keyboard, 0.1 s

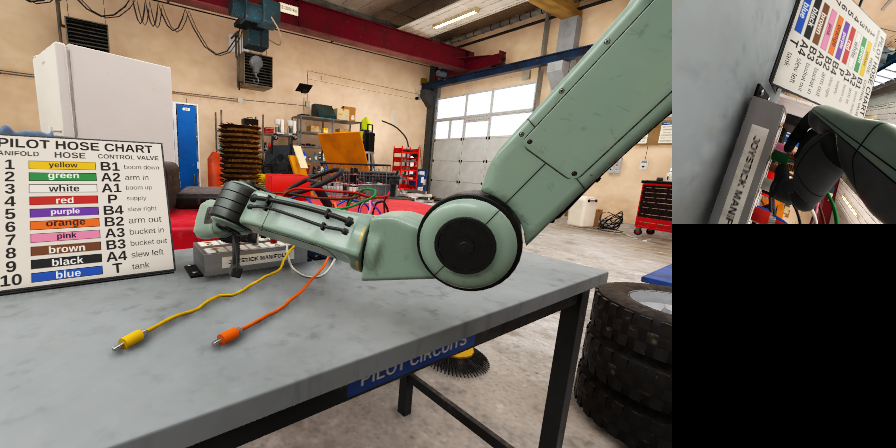R -220 173 756, 23 38 90, -96 -5 26, 11, tips 22 35 129, 23 78 130, 8 52 89, -13 48 79. Camera 1100, 1 18 98, 100 -4 0

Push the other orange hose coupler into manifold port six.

> a1 r3 s3 x1
